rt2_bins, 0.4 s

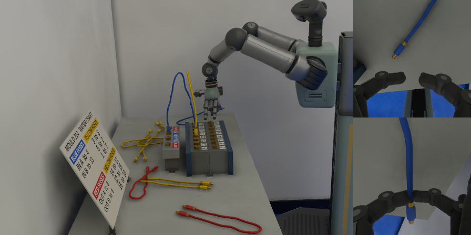R 573 -177 41, -5 -11 -99, 60 -80 6, 0, tips 0 -11 128, 23 88 141, 0 7 130, -23 79 145. L 529 51 86, -11 6 -99, -4 -100 -5, 17, tips 0 18 129, 23 -101 131, 0 -16 131, -23 -103 129. Base. Camera 126 2086 726, 27 -92 -30, -96 -27 -5

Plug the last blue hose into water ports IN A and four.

0 128 128 131 128 128 128 255 128 127 129 128 128 128 128 130 130 128 128 128 128 128 128 128 128 128 221 128 128 128 128 128 128 128 128 128 128 128 128 128 128 128
